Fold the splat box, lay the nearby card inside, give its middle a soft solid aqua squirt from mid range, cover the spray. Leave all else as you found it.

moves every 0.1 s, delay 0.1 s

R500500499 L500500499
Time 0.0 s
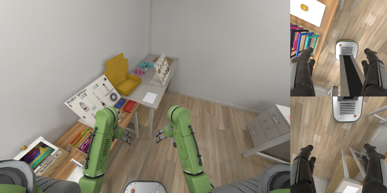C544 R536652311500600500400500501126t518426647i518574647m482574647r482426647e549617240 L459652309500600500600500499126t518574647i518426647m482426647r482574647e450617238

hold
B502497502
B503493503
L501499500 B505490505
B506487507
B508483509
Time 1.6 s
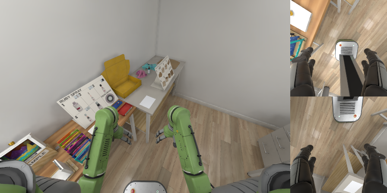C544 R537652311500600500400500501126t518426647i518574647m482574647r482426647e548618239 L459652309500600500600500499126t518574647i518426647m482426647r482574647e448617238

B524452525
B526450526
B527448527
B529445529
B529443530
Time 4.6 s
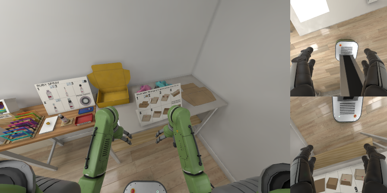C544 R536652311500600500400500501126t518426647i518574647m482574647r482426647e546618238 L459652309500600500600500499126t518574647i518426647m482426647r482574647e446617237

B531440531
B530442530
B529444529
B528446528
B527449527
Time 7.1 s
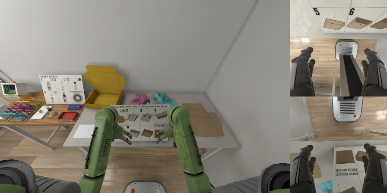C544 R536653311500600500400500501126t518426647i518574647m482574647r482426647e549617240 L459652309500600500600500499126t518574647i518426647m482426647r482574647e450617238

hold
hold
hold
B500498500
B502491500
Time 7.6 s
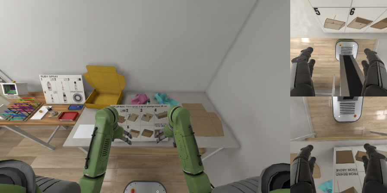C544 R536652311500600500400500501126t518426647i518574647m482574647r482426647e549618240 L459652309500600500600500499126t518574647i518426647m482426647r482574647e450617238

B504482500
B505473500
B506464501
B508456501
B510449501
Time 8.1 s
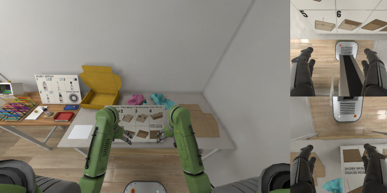C544 R537652311500600500400500501126t518426647i518574647m482574647r482426647e551618240 L460652309500600500600500499126t518574647i518426647m482426647r482574647e451617238

B510444500
B511440500
B512437501
B512435501
B512433501
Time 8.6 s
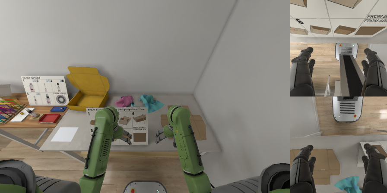C544 R537652311500600500400500501126t518426647i518574647m482574647r482426647e550617240 L459652309500600500600500499126t518574647i518426647m482426647r482574647e450617238

B512434500
B512436501
B511440501
B511444501
B510450500
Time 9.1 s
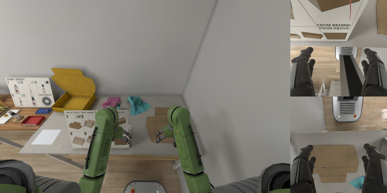C544 R536653311500600500400500501126t518426647i518574647m482574647r482426647e545618239 L459652309500600500600500499126t518574647i518426647m482426647r482574647e446617237

B508457500
B506465500
B505473501
B504481501
B502490500
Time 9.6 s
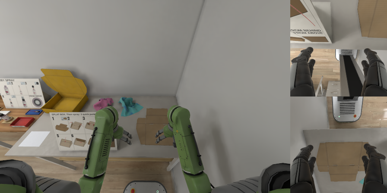C544 R536653310500600500400500501126t518426647i518574647m482574647r482426647e547617240 L458652309500600500600500499126t518574647i518426647m482426647r482574647e448617237

hold
hold
hold
hold
hold
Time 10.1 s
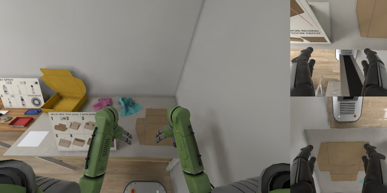C544 R537652311500600500400500501126t518426647i518574647m482574647r482426647e550618240 L459652309500600500600500499126t518574647i518426647m482426647r482574647e451617238

hold
hold
hold
hold
hold
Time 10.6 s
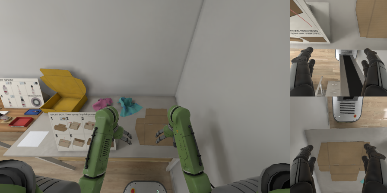C544 R536652311500600500400500501126t518426647i518574647m482574647r482426647e549618240 L459652309500600500600500499126t518574647i518426647m482426647r482574647e450617238

hold
hold
hold
hold
hold
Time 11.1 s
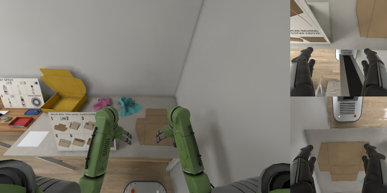C544 R536652311500600500400500501126t518426647i518574647m482574647r482426647e549618240 L459652309500600500600500499126t518574647i518426647m482426647r482574647e450617238

hold
hold
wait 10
R498506520503500500500t500501500i500499500m500499500r500501500 L504506503498481500500t500499500i500501500m500501500r500499500
R496511540507500500500t500507500i500494500m500494500r500506500 L508512507496461500500t500493500i500507500m500507500r500493500
R495514552508500500500t500512500i500488500m500488500r500512500e494520536 L510515511495452500500t500488500i500512500m500512500r500488500
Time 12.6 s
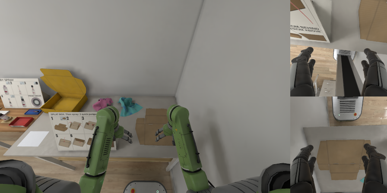C544 R536654316500600503400500501126t518427647i518573647m482573647r482427647e549619243 L460654310500600498599500516126t518573647i518427647m482427647r482573647e450618240

R496514553509500500500t500511500i500489500m500489500r500511500 L510515512495452500500t500489500i500511500m500511500r500489500
R496514552509500500500t500508499i500490499m500490499r500510499e495512531 L509515510495453500500t500491500i500511500m500511500r500489500e501503509
R495513550510500500500t500506500i500489500m500489500r500511500 L509514508496452500500t500494500i500511500m500511500r500489500
R495513549510501500500t500505500i500489500m500489500r500511500 L509514507496452500500t500496500i500511500m500511500r500489500
R495513549510501500500t500506500i500490500m500490500r500510500 L509514508496452500500t500495500i500511500m500511500r500489500
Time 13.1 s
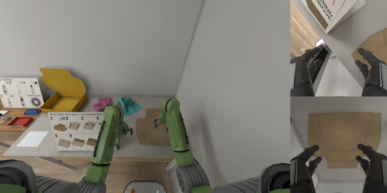C544 R533662346501598517400500502093t518443647i518553647m482553647r482447647e545628264 L466662315506599490544506590093t518557647i518447647m482447647r482553647e451621248

R495514551510500500500t500507500i500496500m500496500r500504500 L509515509495452500500t500493500i500511496m500511496r500489496
R495514551510500500500t500508500i500497500m500497500r500503500e497505515 L509515509495452500500t500492500i500511492m500511492r500489492e501513509
R495514551510500500500t500501501i500493500m500493500r500507500 L509515509495452500500t500491500i500512486m500512486r500488486
R495514550510500500500t500512500i500473497m500473497r500527497e497498515 L510514507496452500500t500491496i500512488m500512488r500488488e500511504
R495513550510500500500t500501500i500500499m500500499r500500499 L510514507496452500500t500491492i500511492m500511492r500489492
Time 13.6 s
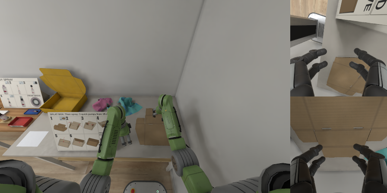C545 R531670373501595532400501502069t518453647i518538646m482538646r482462646e543628278 L471670320514598490460515590060t518544646i518467634m482467634r482533634e452629252

R495513549509500501500t500501499i500508500m500508500r500492500 L510515507496452500500t500491489i500509497m500509497r500491497
R496514548508500501500e498496518 L509515508496451500500t500489488i500503499m500503499r500497499e500518503
R497516545507500500500 L509514509495452500500t500490492i500503500m500503500r500497500
R499517542505500500500 L510515508495452499500t500492496
R500516539 L509513507496455499500t500494499
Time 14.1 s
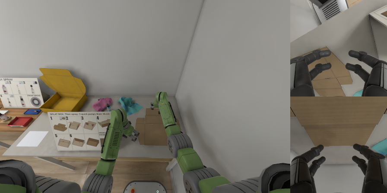C544 R529677395501591542400500502076t518454646i518546646m482546646r482454646e541624291 L476677324520598496409520535038t518529632i518475631m482475631r482525631e452635253

R501517533 L505508504498471500500t500504502i500505498m500505498r500495498
R501515528502500500500 L502502501499488500500t500498500i500501500m500501500r500499500
R501510518 Lt500497499i500499500m500499500r500501500
R500505508
R500501502
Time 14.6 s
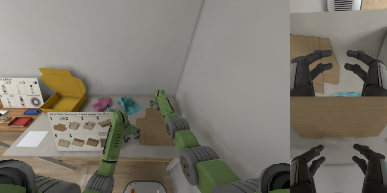C545 R529684410501590543400500503076t518454646i518546646m482546646r482454646e539613307 L478680326521598499402521501032t518524631i518477630m482477630r482523630e453640253

L500499498
hold
hold
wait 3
R500498497 L500499498
hold
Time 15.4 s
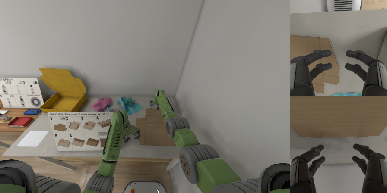C545 R529685411501590544400500502076t518454646i518546646m482546646r482454646e539612308 L477680326521598500402521501032t518524631i518476630m482476630r482524630e453640253

hold
hold
hold
R500505499 L500501499
R499511498 L500502499
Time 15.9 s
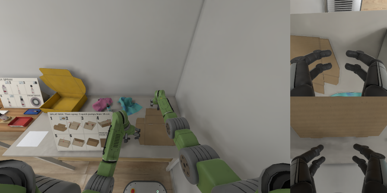C545 R529685410501590544400500502076t518454646i518546646m482546646r482454646e539613308 L477680326521598500402521501032t518524631i518476630m482476630r482524630e452640253

R499512498 L500502499
R500508497 L500502499
R500504490 L500502499
R499502482 L500502499
R498502473 L501502499
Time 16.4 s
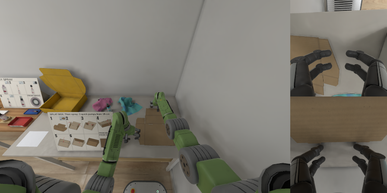C545 R529689408501590544400500503076t518454646i518546646m482546646r482454646e539614307 L477681326521598499402521501032t518524631i518476630m482476630r482524630e452641252

R498502468 L501502499
R497502466 L500502499
R496502467 L500502499
R496502467 L500502499
R496502467499499500500 L500502499
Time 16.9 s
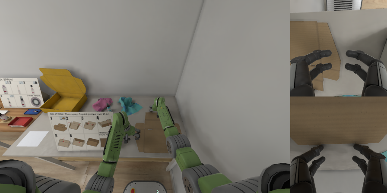C544 R527689392501590545400500502076t518454646i518546646m482546646r482454646e540629288 L478683326521598499402521501032t518524631i518476630m482476630r482524630e452641253

R496502467i500500501 L500503499
R497500469t500503499i500497500m500497499r500503499 L500503499
R498488482t500508493i500491492m500491492r500509492 L500502499
R500476493499498499500t500511488i500488487m500487485r500513485 L500501500
R505478482497487496500t500512487i500489486m500489487r500511487 L500502500
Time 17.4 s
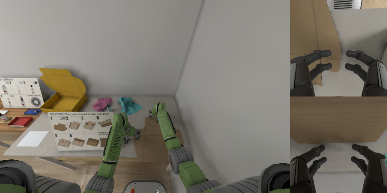C544 R525686382500590544400500501062t518461642i518539642m482539642r482461642e541633278 L477684326521598500402521501032t518524631i518476630m482476630r482524630e452642253

R511492462494475494500t500509491i500490491m500490492r500510492 L500503500
R513499450492469493500i500491496m500492497r500508497 L501502498
R514499449492468493500i500498499m500497499r500503499 L501501498
R514500449492467492500t500503500i500496500m500497500r500503500 L500502498
R513501449491467492500t500499503i500494498m500494498r500506498 L500503499
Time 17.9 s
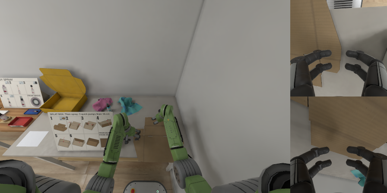C544 R531682361493594533410508456039t518472631i518527631m482526631r482474631e545635267 L477686326521598500402521501032t518524631i518476630m482476630r482524630e452642252

R512502449491468492500t500510495i500479491m500480491r500520491 L500503500
R513501449491468492500t500503498i500497499m500497499r500503499e505502475 L500502500e500499501
R513501449491467492500i500505503m500505503r500495503 L499502499e500498499
R512501449491467492500t500498502 L500502499
R512501450491468493500 L500502499
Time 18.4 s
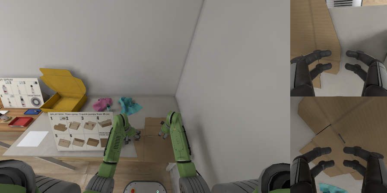C544 R537683334493599514451509413028t518476630i518520630m482520630r482480630e548636251 L477688326521598499402521501032t518524631i518476630m482476630r482524630e452643252

R512503452491470493500 L500503498
R509510462493476494500i500501500m500501500r500499500 L500502499
R506517472495483495500
R504515483497490497500 L500501500
R502508491498494499500
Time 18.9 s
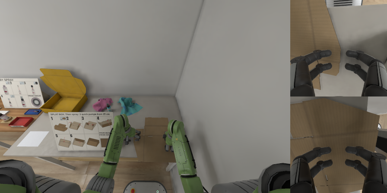C544 R542689315500600501493501400031t518476631i518523631m482523631r482477631e549633238 L478689327521598499402521501032t518524631i518476630m482476630r482524630e452643252

R501503496
hold
hold
hold
R501506501 L502507501
R503513502 L505515503
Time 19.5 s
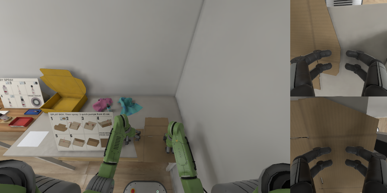C544 R542690314500600500495500400031t518476631i518524631m482524631r482477631e549633237 L477690326521598500402521501032t518524631i518476630m482476630r482524630e452643252

R503515502 L505515503
R501512501 L504510501
R500511500 L504504500
R500511498 L505503498
R500511498 L507503498t500501501
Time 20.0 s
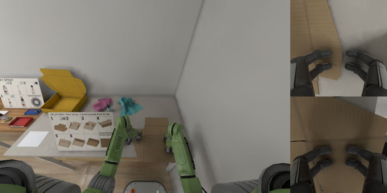C544 R543696315500600500495500400031t518477630i518524630m482524630r482477630e549635239 L480695328521598500402521501031t518523630i518476630m482476630r482524630e453644254

R500511498499501500500r500499501 L508503499r500500501
L508503500
Rr500499502 L507502500500501498500
R500510498499500500500t500499502i500501503m500501503r500498502 L505498500500501492500
L503493500499500486500r500499501
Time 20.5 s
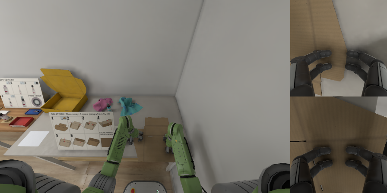C544 R544696316500600501495501400031t518476629i518524629m482524629r482477629e550635240 L483695329521598500402521502033t518525630i518476630m482476630r482525630e454645255

L503487500499500486500t500497500
Ri500501504m500501504r500498503 L505481500500500490500r500496499
L510477500t500495498
Rt501499503r500497503 L515476500t500494498r500494498
R500511498 L520477500i500503499m500503499r500493497
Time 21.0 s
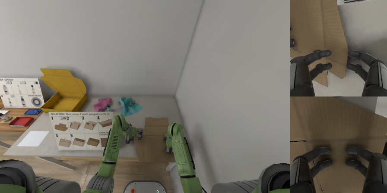C544 R544696316500600501495501400031t518476630i518523630m482524630r482477630e550635239 L484687328537593500407537502036t518528632i518476630m482476630r482528632e453644254

L523480499t500493497i500506498m500506498r500491496
Ri500502504m500502504 L527484499
L529488499
Rt500498502i500503504r500497503 L530492499499500501500t500497501i500503499m500503499r500495500
L530496499499500503500t500498501r500495500
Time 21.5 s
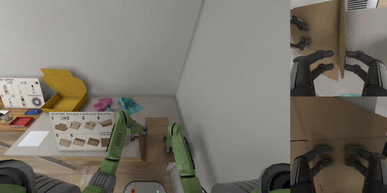C544 R544695316500600501495501400030t519477631i518523630m482523630r482477631e550635240 L494676329537593500407537502024t518522628i518481629m482481629r482521627e455642258

Rm500503503r500496502 L530500499t500498501i500503499m500503499r500495500
Ri500504503 L529504500t500500502i500501500m500501500r500498501
Rt499498501 L527508500t500502503i500498501m500498501r500501502
Rm500504503 L525512500t500504502i500496501m500496501r500504502
L521516500t500505503r500505503
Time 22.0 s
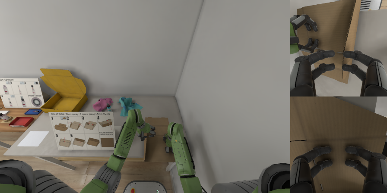C544 R543695316500600501495501400030t519477631i518523630m482523630r482477631e550635240 L508676328534594500406534502018t518517627i518484628m482484628r482516627e459642262

Ri500505504m500504504 L516518500i500497501m500497501
Rm500504504 L510513501t500502502i500497502m500497502r500505504
L505508500t500502501i500496502m500496502r500506503
Rt500498502i500505504m500505504r500495503 L502503501t500502501i500497501m500497501r500506503
Lr500506502
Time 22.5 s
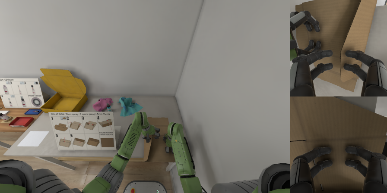C544 R543695316500600501494501400031t518476630i518523630m482523630r482477630e550635240 L515682328534594500406534502028t518522630i518478630m482478630r482521630e460643262

Ri500506504 Lt500502501
hold
L499501501500500501500
Rm500505504 L487497501500500506500r500500501
Rt501497502 L474493502500500511500r500498500
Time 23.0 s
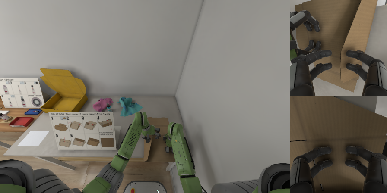C544 R543695316500600501495501400031t518477631i518523630m482523630r482477630e550635240 L514682328533594500406533502032t518524631i518476631m482476631r482527632e460642262

Rr500494503 L468495504500500513500r500497499
Ri500506505m500506505 L469503508500500514500
L474511515500500514500
Ri500507505 L481517522500500512500t500499500
L490516526500500509500
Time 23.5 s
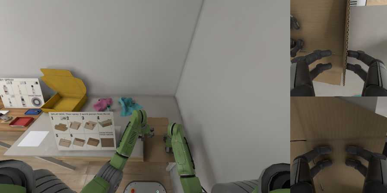C544 R544695316500600501495501400031t519476631i518523630m482523630r482476631e550635240 L500682331513599500401513502033t518525631i518476631m482476631r482524631e461640264

L497513527500500507500
L502511528500500505500
Rt499497501 L505510527500500503500
Rm500506504 L508508524501499502500
L512506520501500502500
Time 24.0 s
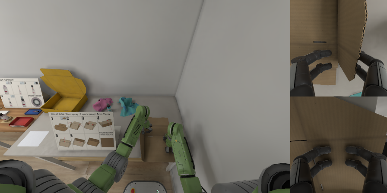C544 R543695316500600501495501400032t519476631i518524630m482524630r482476631e549635239 L498689344502600499400502502032t518524631i518476631m482476631r482524631e466637276

Rm500506504 L519504512501505501500
L524501504501512500500
Rt500499501i500507504 L525500494501521500500t500499499
L524500488500528500500
L521500484500532499500
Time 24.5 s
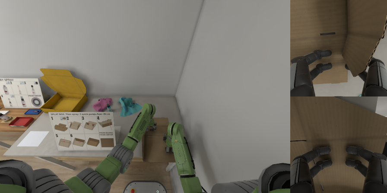C544 R543695316500600501495501400033t518475631i518524630m482524630r482476631e549635239 L507691348500600500402499518033t518525632i518476631m482476631r482524631e471634281

L518500481500533499500t500498499
Ri500507505 L513500480500532500500t500497499
Rt500500502 L509501479500532500500
L506501478500532500500t500497499
Rt501500501 L503501476499532500500
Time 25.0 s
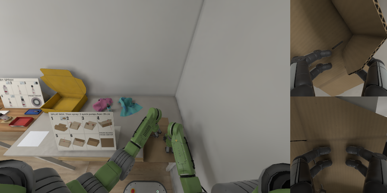C544 R543695316500600501495501400033t518476631i518525630m482525631r482476631e549635239 L516691338500600501433500574031t518524631i518476631m482476631r482524631e472636273

Ri500506505 L500501476499532500500
L496500476500532500500
L492501475500531500500
Rm500504504r500496502 L490500477499527500500
Ri500505504 L493498486499516501500
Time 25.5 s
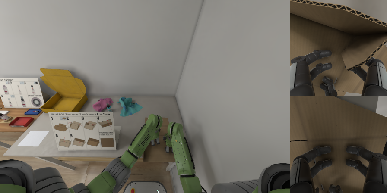C544 R543695316500600501495501400033t519476631i518525631m482525631r482476631e549635240 L514691326501600501478499598030t518523630i518476631m482476631r482524631e468638265

L498494498500506501500t500500499
L503486511500503500500
L505479519499504500500t500501500
Rt499500500r500497502 L504473521499504500500
L501471518
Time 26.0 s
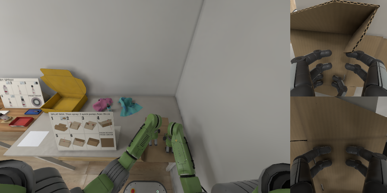C544 R543695317500600501495501400033t519476631i518524631m482524631r482475631e549635240 L513685326500600500496500600031t518523630i518476631m482476631r482524631e468636266

Rm500504504 L499471514t500500501
L498474512
L498482508
Rr500498502 L500490504
L500497502
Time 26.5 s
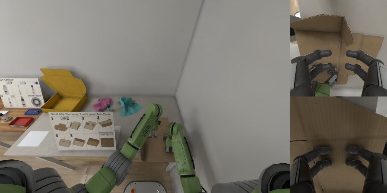C544 R543695316500600501495501400032t518476631i518524630m482524631r482475631e549635240 L513672333501600500498500600031t518524631i518476631m482476631r482524631e471629272

Ri500505505
Rm500503504
hold
hold
Rt501500500r500499502
Ri500505505 L501501501
L501501502
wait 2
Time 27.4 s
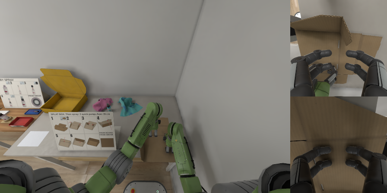C544 R543695316500600501495501400032t519476631i518524630m482524631r482475631e549635240 L513671334500600500498500600031t518524631i518476631m482476631r482524631e471628273

Rt499500500r500500502
hold
R501506497 L496501494500491500500t500505500i500494500m500494500r500505500
R501497497 L488502482500474500500t500508500i500492500m500492500r500508500
R501490500500502499500 L481503472500461500500
R502485506501505500500i500504502r500501499 L479503468500457500500
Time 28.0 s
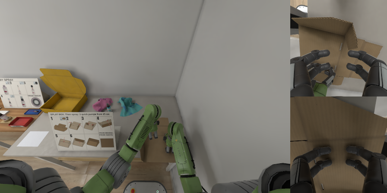C544 R543694315500600499494499400034t518476631i518527634m482526634r482475632e549634238 L510672328501600500474500597043t518530631i518471631m482471631r482530631e469630268

R502483512501508500500i500498498m500498498e500499506 L479503467500456501500e481506471
R503484516500510500500i500496496m500497496r500501498e499497520 L479503467499456501500
R502488515499509500500i500496496 L479504469499456500500
R501495509 L479505470499456500500
R500499502 L480506471499458501500
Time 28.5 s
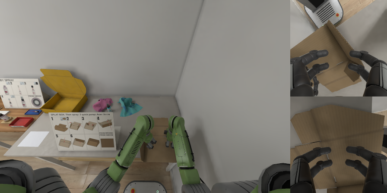C544 R545688322500600500480500402033t518476631i518525631m482524631r482476630e549634246 L499674313501600501413500550047t518532631i518469631m482469631r482532631e459636254

L482508472499462501500
L487516478500472500500
L493527488500485500500
L498532496t500496500i500505500m500505500r500495500
L501530499499499500500
